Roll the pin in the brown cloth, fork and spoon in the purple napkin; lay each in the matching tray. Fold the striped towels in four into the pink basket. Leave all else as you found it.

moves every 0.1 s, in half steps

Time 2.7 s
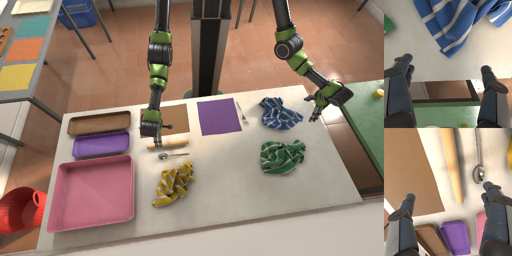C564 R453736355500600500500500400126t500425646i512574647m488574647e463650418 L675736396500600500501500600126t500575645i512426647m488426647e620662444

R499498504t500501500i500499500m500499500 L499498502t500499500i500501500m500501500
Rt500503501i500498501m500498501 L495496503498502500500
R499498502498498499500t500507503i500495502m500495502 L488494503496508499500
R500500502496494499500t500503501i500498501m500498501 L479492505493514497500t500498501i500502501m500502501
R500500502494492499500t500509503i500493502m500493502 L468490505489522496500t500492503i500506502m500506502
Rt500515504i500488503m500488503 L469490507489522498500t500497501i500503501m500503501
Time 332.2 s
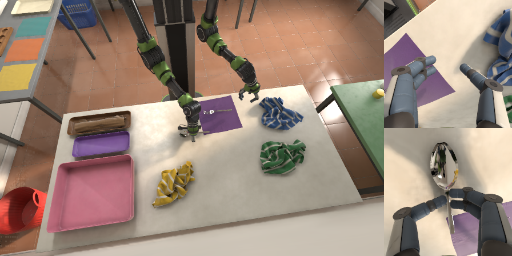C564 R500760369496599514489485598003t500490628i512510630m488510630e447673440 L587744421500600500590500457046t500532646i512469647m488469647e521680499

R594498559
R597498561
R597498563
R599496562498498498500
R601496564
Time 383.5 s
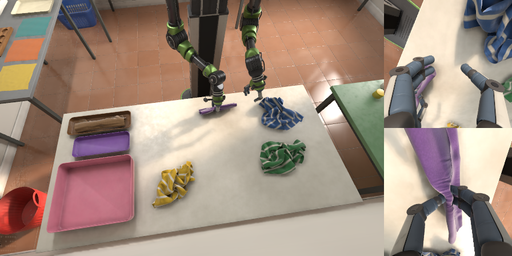C564 R536755412499600508483492598000t500494643i512507645m488507645e476682487 L591735420500600500563500422051t500534646i512466647m488466647e586680520

R498482498496502502500
R496476496494502505500
R493472493494504505500
R493470491494504503500
R493472489494502503500
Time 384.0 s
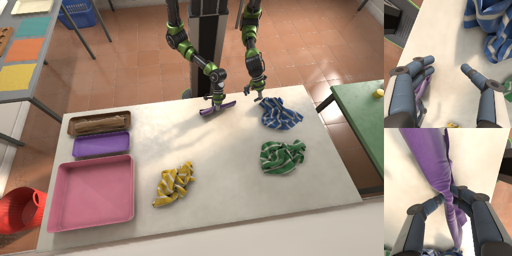C564 R535750410497600505485495599000t500495643i512507645m488507645e476682487 L591735420500600500563500422051t500534646i512466647m488466647e586680520

R493474489494502503500
R491476485
R488478483496502502500
R488480481496500502500i500490496
R488480479496500502500
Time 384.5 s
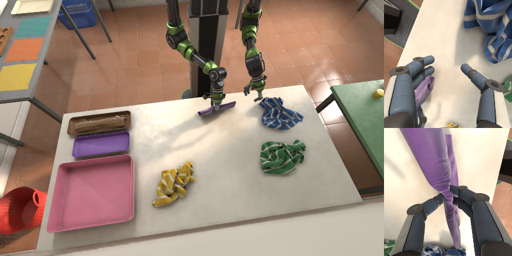C564 R534746407496600502486498599000t500495643i512507645m488507645e476682487 L591735420500600500563500422051t500534646i512466647m488466647e586680520

R488482477496500500500
R488484477496500500500
R488488479
R491490485
hold
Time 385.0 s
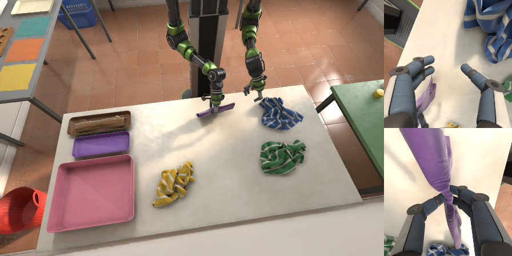C564 R531743402495600500486500599000t500495643i512507645m488507645e477682486 L591735420500600500563500422051t500534646i512466647m488466647e586680520

hold
R498498500
hold
hold
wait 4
R498496500 L500500496t500501500
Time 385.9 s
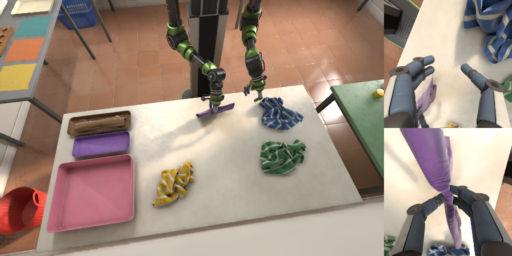C564 R531742401495600499486500599000t500495643i512507645m488507645e477682486 L591735420500600500563500422051t500534646i512466647m488466647e586680520

R496492496 L499500490500504498500t500504500i500497500m500497500
R493488489 L498500480500506498500
R490484483 L497498472500510500500t500504500i500496500m500497500
R490482479 L497498466500510500500t500504500i500496500m500496500
R488480475 L499498464500512500500t500504500i500496500m500496500
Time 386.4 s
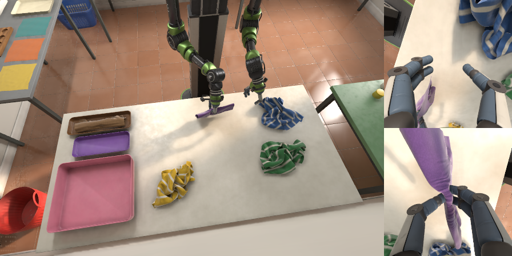C564 R529740399495600500486500599000t500495643i512507645m488507645e478682485 L591735415500600500559500419058t500538646i512463647m488463647e585681516

R487480473 L498498462500512500500t500505500i500495500m500494500
R487480471498500502500 L498498462500512500500m500496500
R487482471 L496500462500512500500t500505500i500494500m500494500
R487484471 L495500464500512500500i500496500m500496500
R485486469 L496498462500514500500t500506500i500494500m500494500
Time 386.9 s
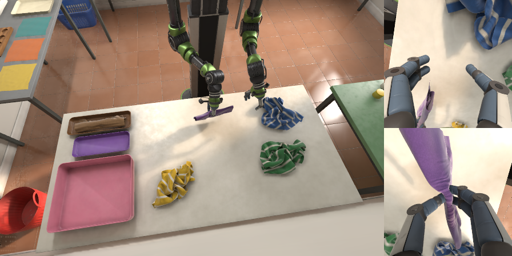C564 R527737392494600499486500599000t500495643i512507645m488507645e479681482 L591735407500600501551500414071t500545646i512456647m488456647e585682508

R485484467 L496498462500514500500t500504500i500496500m500496500
R485486465 L496498462498512500500t500506500i500494500m500494500
R485486463 L494500462498512500500m500496500
R484488461 L494502462500512500500t500506500i500494500m500494500
R486488459 L494502462500512500500
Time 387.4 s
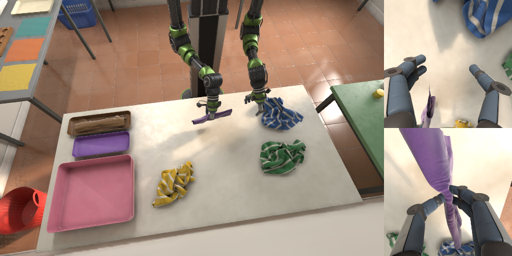C564 R524734384494600499486500599000t500495643i512507645m488507645e482681477 L590735399500600500543500410085t500552646i512450647m488449647e585682501

R484488459 L494502462500512500500t500506500i500494500m500494500
R484488457 L494504462500514500500
R484490455498500502500 L494504462500514500500t500506500i500494500m500494500
R484490453 L494506462498514500500
R483490451 L494504462498512500500t500505500i500494500m500494500
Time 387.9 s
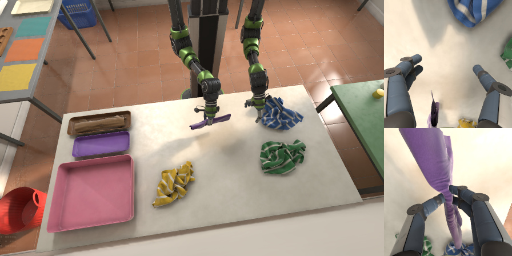C564 R521732375493600499486500599000t500495643i512507645m488507645e484680471 L589736390501600501534500406100t500559646i512442647m488442647e584681493

R484490453 L495506466500510500500t500505500
R487492463 L495504470500510500500i500496500
R489494473 L496502480
R495496486 L497500490
R497496494 L498500498498502500500
